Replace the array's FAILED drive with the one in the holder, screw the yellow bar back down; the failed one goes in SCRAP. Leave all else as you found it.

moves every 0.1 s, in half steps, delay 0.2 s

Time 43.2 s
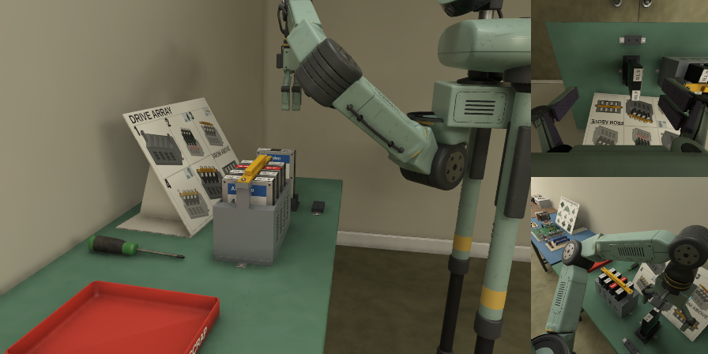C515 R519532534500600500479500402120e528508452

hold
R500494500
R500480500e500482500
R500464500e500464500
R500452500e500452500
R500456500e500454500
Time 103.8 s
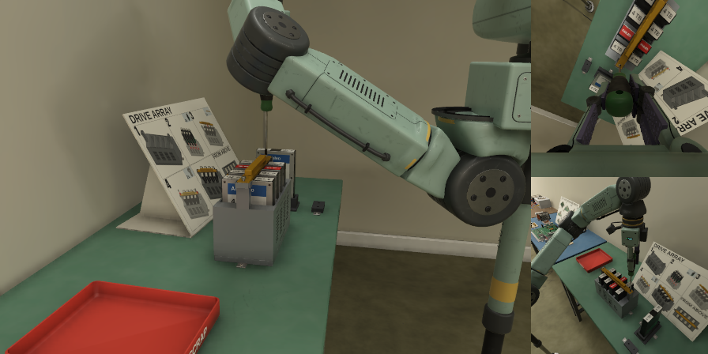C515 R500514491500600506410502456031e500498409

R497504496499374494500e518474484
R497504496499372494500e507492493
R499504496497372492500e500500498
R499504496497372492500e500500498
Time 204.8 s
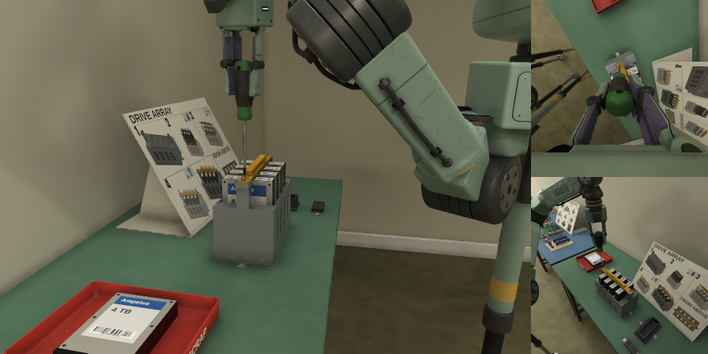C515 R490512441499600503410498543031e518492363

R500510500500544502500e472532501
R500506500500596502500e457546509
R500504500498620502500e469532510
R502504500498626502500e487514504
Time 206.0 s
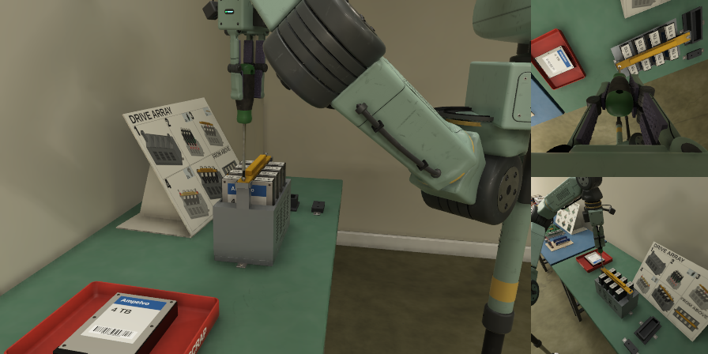C515 R490513440498600503581500558031e513498363

R498504498498630502500e500500500
R498504500498628502500e498500502
R498504500498626502500e498500502
R500504500498626504500e500500502
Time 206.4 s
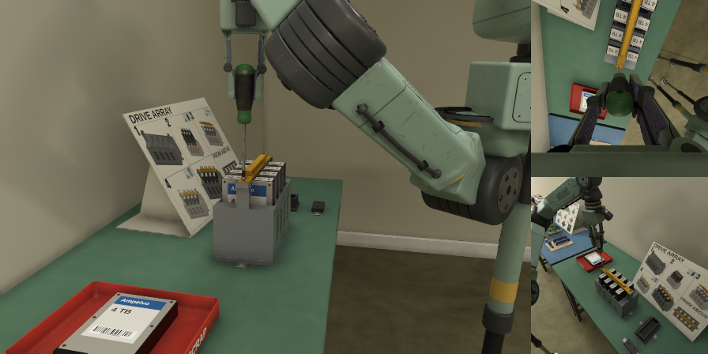C515 R490513440499600503596502472031e513498363

R500504500498626504500e500500502
R498504500498628504500e500500502
R498504500498628502500e498500502
R498504502498630502500e498500502
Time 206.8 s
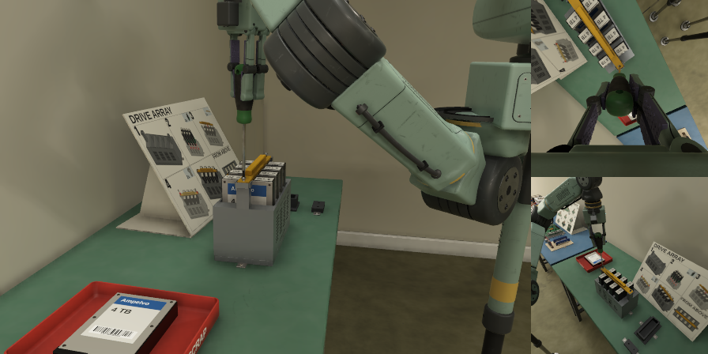C515 R490513440498600503550504413031e513498363

R500504502498628504500e500498502
R500504502498620504500e500500502
R500504500498580502500
Re498502500
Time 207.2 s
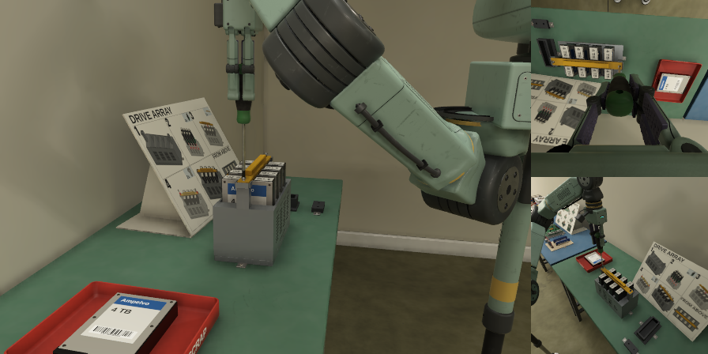C515 R490513441499600503464502407031e513498364

hold
hold
R500496500
R500490500498492498500e512484501
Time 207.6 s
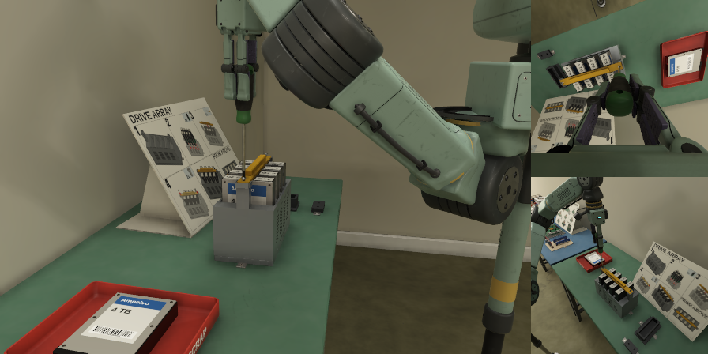C515 R490514441499600503452502413031e512498364

R500490500500452498500e533462496
R502494498500406498500e541458491
R500498498500380498500e527474491
R500500500502376496500e511492495
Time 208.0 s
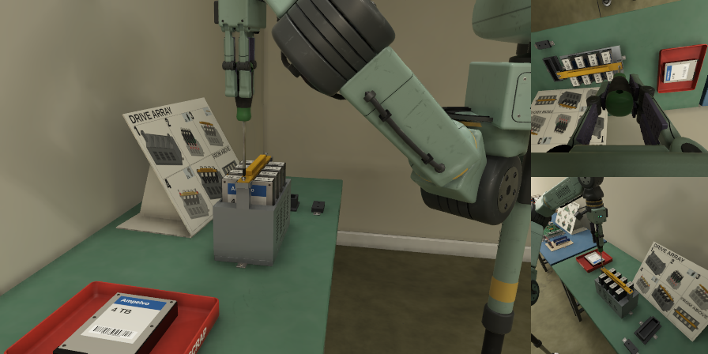C515 R490512440499600502493502400031e517492363

R500500500502374496500e502500498
R500500498500372496500e500502498
R500498498500374496500e500500500
R500500500500372496500e500500498
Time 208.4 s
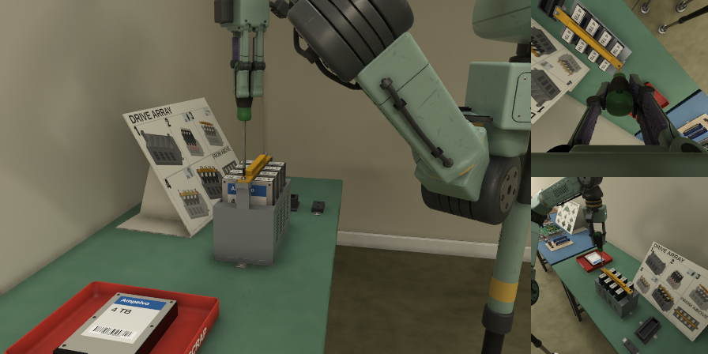C515 R490512440499600502574502432031e519491363

R502500500500374496500e500502498
R502500500500376496500e500502498
R502500500500376496500e500502498
R500500500500376496500e500500500
